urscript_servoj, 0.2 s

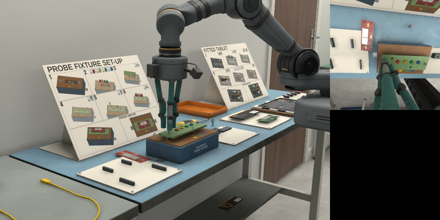R joints -44 -16 43 68 -23 81 -9, 396 503 100, 0 0 -100, 73 -69 0, 18. Torso joints 664. Base. Camera -336 1474 429, 59 -77 -23, -79 -61 1
servoj([-0.7682, -0.2873, 0.7516, 1.1879, -0.4044, 1.4194, -0.1618])
rq_move(220)
set_torso([0.664])
set_base([0.000, 0.000, 0.0000])

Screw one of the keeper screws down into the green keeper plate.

servoj([-0.7362, -0.3279, 0.7692, 1.1530, -0.4137, 1.4525, -0.5765])
rq_move(228)
